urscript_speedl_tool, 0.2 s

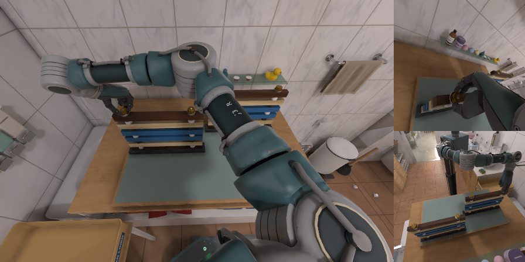R -283 381 429, -1 100 1, 53 -1 85, 21, tips 14 29 124, 25 66 126, 5 65 126, -10 43 56, -22 42 51. Base. Head -32 50. Camera 1528, 0 76 65, 100 0 0

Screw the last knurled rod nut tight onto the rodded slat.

speedl(in_tool([0.000, 0.004, 0.001, 0.00, 0.00, -1.19]), a=5)
rq_move(190)
set_thumb([0.000, -0.012, 0.001])
set_index([0.001, 0.013, 0.002])
set_middle([-0.001, 0.011, 0.002])
set_ring([0.000, 0.000, 0.000])
set_little([0.000, 0.000, 0.000])
set_base([0.000, 0.000, 0.00])
set_head([0.00, 0.00])
